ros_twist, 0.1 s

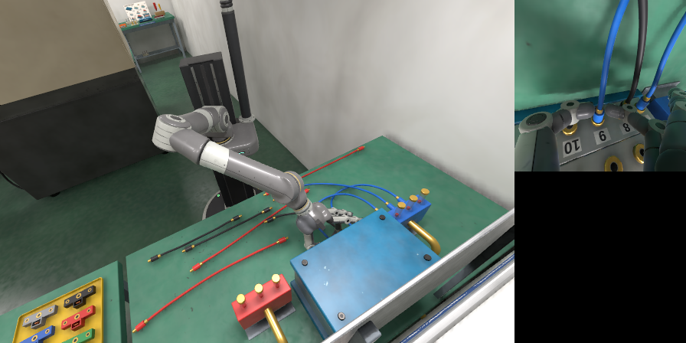R 674 344 49, 31 47 -83, -37 86 35, 15, tips 0 -21 157, 30 116 164, 0 18 160, -30 119 162. Base. Camera 1047 119 811, -72 3 -70, 16 98 -12

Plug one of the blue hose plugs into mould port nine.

twist: {linear: {x: 0.000, y: 0.000, z: 0.000}, angular: {x: 0.00, y: 0.00, z: 0.00}}
gripper: {position: 0.022}
thumb: {thumb_x: 0.000, thumb_y: 0.000, thumb_z: 0.000}
index: {index_x: 0.000, index_y: 0.000, index_z: 0.000}
middle: {middle_x: 0.000, middle_y: 0.000, middle_z: 0.000}
ring: {ring_x: 0.000, ring_y: 0.000, ring_z: 0.000}
cmd_vel: {linear: {x: 0.000, y: 0.000}, angular: {z: 0.00}}
